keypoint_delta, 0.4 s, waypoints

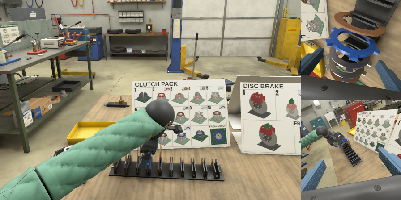R 545 237 653, -90 22 37, 41 14 90, 110. L -29 455 730, -25 84 48, -8 47 -88, 110. Base. Camera 1359, 0 35 94, 100 1 0

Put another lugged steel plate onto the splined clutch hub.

R500500500 L494541522494499501497499501 B500500500
